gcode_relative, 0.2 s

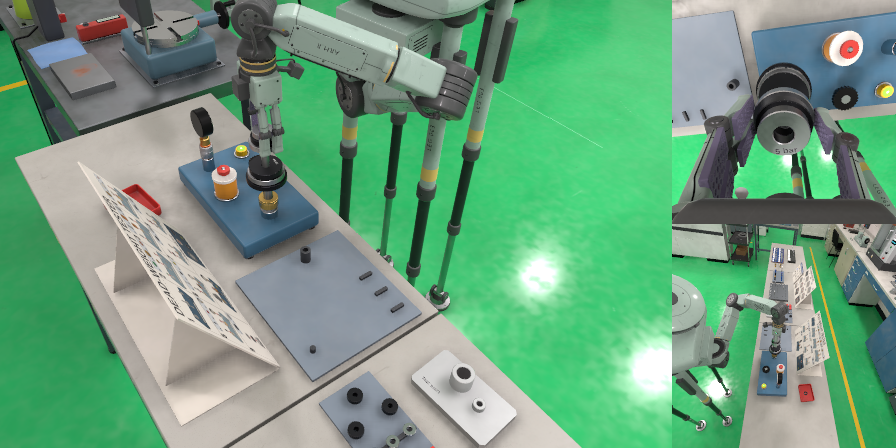R 584 35 246, 1 0 -100, -33 -94 0, 59. Base. Camera 1191 740 908, -55 -46 -70, -66 75 2

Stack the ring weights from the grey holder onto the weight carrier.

G91 G1 X0.0 Y0.0 Z-3.2 A0.0 B0.0 C0.0 S48.7
